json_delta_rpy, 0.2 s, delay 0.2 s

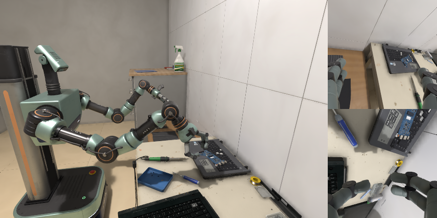R 762 -398 172, 59 -15 -80, 75 47 46, 32, tips 0 -28 129, 12 21 131, -12 21 131. L 728 163 241, 71 -48 -51, -27 -86 43, 126, tips 0 75 145, 12 -74 147, -12 -74 147. Camera 486 -1007 575, 16 94 -30, 98 -17 -1

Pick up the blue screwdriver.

{"right": {"position": {"x": -2.8, "y": 1.6, "z": -10.7}, "rotation": {"roll": 8.7, "pitch": 2.0, "yaw": -12.8}, "grip": 0.16, "thumb": {"thumb_x": 0.0, "thumb_y": 3.8, "thumb_z": -2.6}, "index": {"index_x": 0.0, "index_y": -4.3, "index_z": -1.6}, "middle": {"middle_x": 0.0, "middle_y": -3.8, "middle_z": -2.1}}}
